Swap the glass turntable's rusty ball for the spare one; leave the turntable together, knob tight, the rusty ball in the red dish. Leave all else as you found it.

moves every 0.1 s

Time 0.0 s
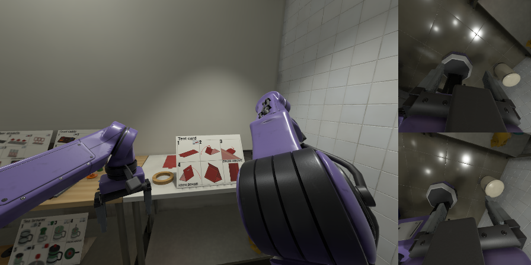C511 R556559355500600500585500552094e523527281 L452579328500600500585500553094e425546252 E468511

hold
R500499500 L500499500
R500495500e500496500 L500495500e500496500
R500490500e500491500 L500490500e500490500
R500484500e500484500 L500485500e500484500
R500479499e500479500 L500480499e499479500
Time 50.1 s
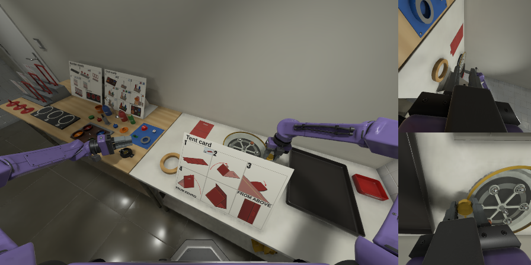C546 R593654346500600501403500523037e610550279 L413632358585523546520403511024e375569267 E500546

R528525471
R521531478
R513533487
R507532493
R503524497
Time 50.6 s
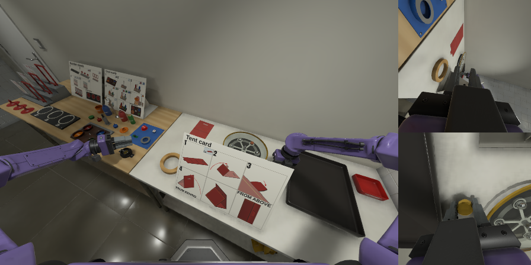C546 R601665337500600500403500523037e615554276 L413632358585523547521403511024e375569267 E500546

R501516499500500500515
hold
hold
hold
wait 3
R500496500
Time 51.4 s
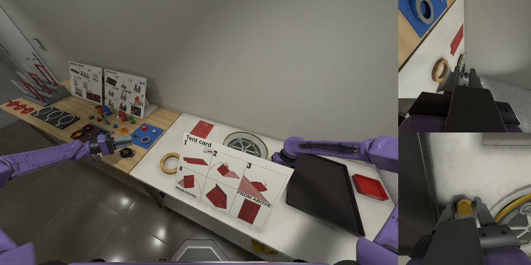C546 R601669337500600500403500523052e614556278 L413632358585523547521403511024e375569266 E500546

R500491500
R500482500
R499476502500501500500
R497472507500505500500
R494473514500510500500
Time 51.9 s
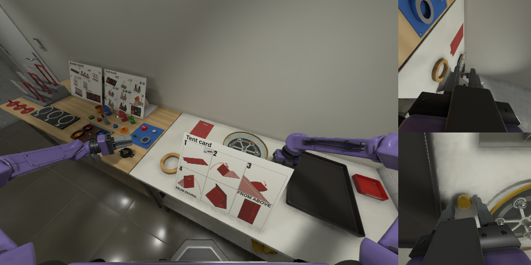C546 R601663338500600500403500524052e615553276 L413632358585523546521403511024e375569267 E500546

R490477522500516500500
R487481529500520500500
R485484534500523500500
R485486536500524500486
R485488537500525500500
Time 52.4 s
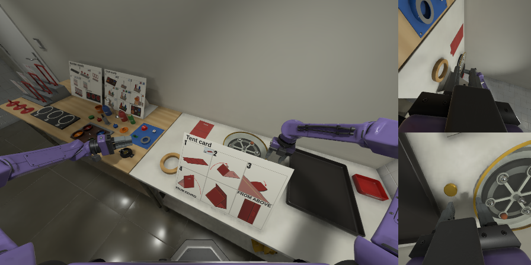C546 R596655349500600500413500549047e607550282 L413632358585523547521403511024e375569266 E500546

R484492536500525500500
R484495536500525500500
R484498536500524500500
R484499536501524500500
R485500536501525500500
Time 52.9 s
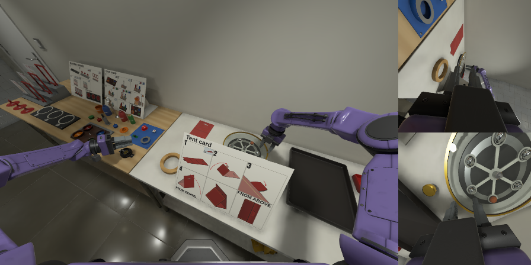C546 R590652363500600499435500576038e596553292 L413632358585523547521403511024e375569266 E500546

R485500536501525500500
R485500536501525500500
R485500535500524499500
R486500533500522499500
R488500527500518500500
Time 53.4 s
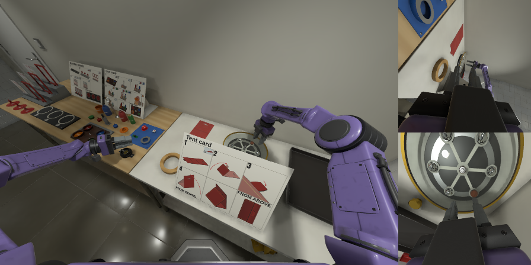C546 R584652377500600499465501594038e584563301 L413632358585524547521403511024e375569266 E500546

R491500520501513500500
R495500512501508500500
hold
hold
R500500500
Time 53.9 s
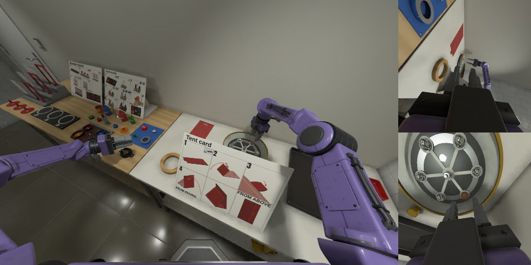C546 R581653383500600500476500597038e579570304 L413632358585523547521403511024e375569267 E500546

hold
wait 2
B500500498
B500500489
B500500476
R502500500 B500500462
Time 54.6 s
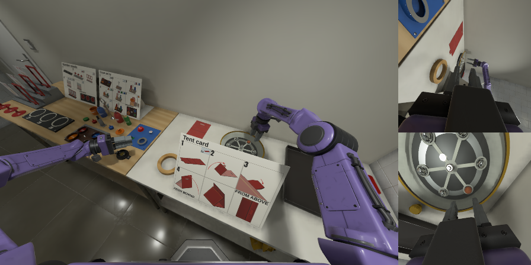C546 R582652383501600500476500597038e579569305 L413633358585523547520403511024e375569265 E500546

L503499501 B500500451
R503501499 B500500441
R502500499 B500500433
R502500499 L501500500 B500500427
L501500500 B500500422
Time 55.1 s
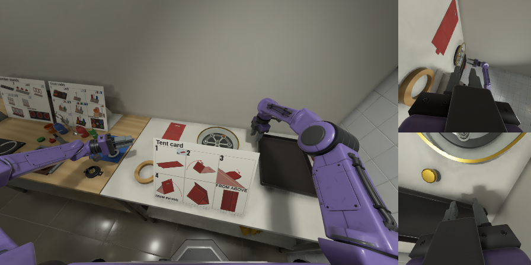C546 R582653382500600500476500597038e577569306 L413632359585523546520403511024e374569263 E500546

B500500419
B500500418
B500500421
B500500425
B500500431
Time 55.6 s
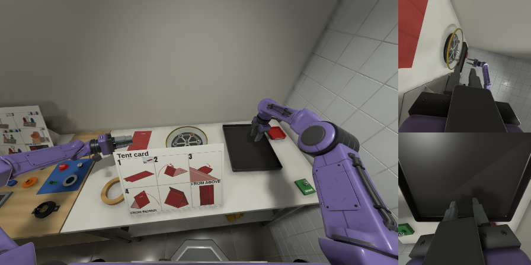C546 R582653382500600500476500597038e577569305 L413632359585523546521403511024e373569264 E500546

B500500438
B500500448
R499499500 L499499499 B500500459
R498499500 B500500472
L498500499 B500500485
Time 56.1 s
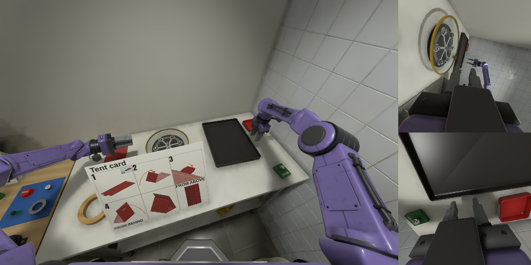C546 R582653382500600500476500597038e579569304 L413632358585524546521403511024e374569266 E500546

R497499501 L497500498
hold
hold
R500500500
hold
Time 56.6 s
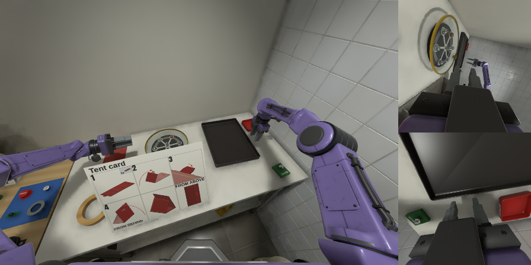C546 R581653383500600500476500597038e579570304 L413632358585523547521403511024e375569266 E500546

hold
hold
hold
L501506500
L503514501
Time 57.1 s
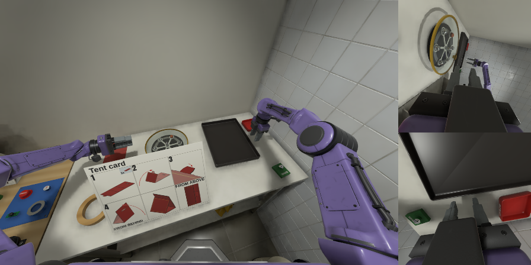C546 R581653383500600500476500597038e579569304 L413633358585523546521403511024e375569267 E500546

L505528502500501500500
L506541503500502500500
L507549504
L508551504500502500500
L509547504
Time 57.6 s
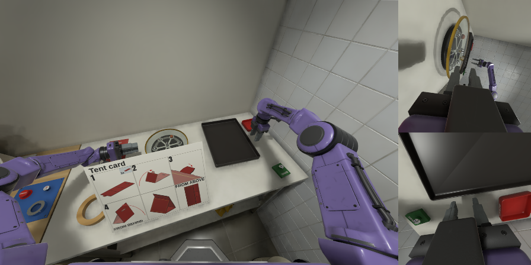C546 R581653383500600500476500597038e579569303 L415650360587523544521403511024e379577275 E500546

L510541504
L514532506
L518523509
L522516511
L524510513
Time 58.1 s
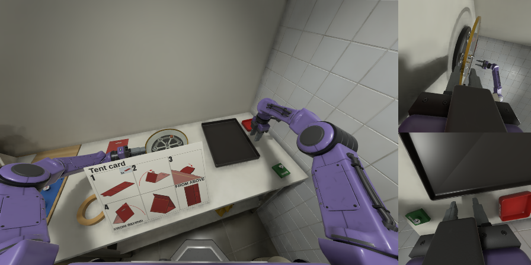C546 R581653383500600500476500597038e579569304 L422661363587523544521403511024e385587282 E500546

L524507511
L520504510
L515503507
L510501505
L506500503
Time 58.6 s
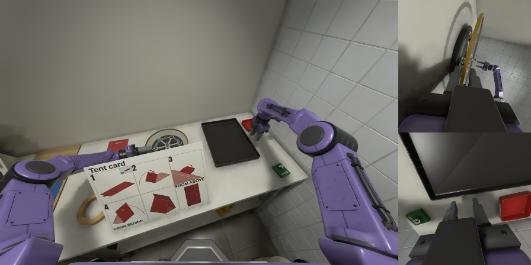C546 R581653383500600500476500597038e579569304 L428663366587524544521403511024e388589285 E500546

hold
L502500501500500500476
hold
hold
hold
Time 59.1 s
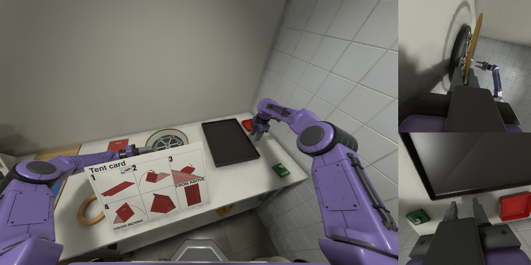C546 R581652383500600500476500597038e579569304 L429662367587521544519402510015e389589285 E500546

hold
hold
R501500500500506500500 L501501501499500502500
R501500500500518500500 L501500501500500501500
R500501500500529500500 L502497501501500498500
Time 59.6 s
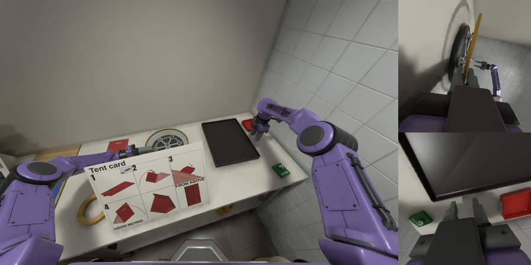C546 R582652383500600500486500599038e579569304 L429662367587519545517402509014e389590285 E500546

R500501501500535500500 L502495501503500495500
R500501501500538500500 L502492501504500492500
R501500501500538500500 L502491501505500490500
R501500500500538500500 L502487501506500489500
R501499499500538500500 L502483501506500489500
